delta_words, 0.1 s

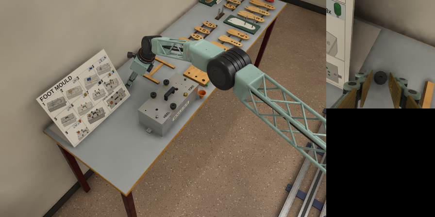R -182 1148 1101, -41 90 14, 34 0 94, 39. Base. Camera 1187, 0 79 62, 100 -1 0

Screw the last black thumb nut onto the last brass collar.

R left 3 down 6 away 1 tipaway 0
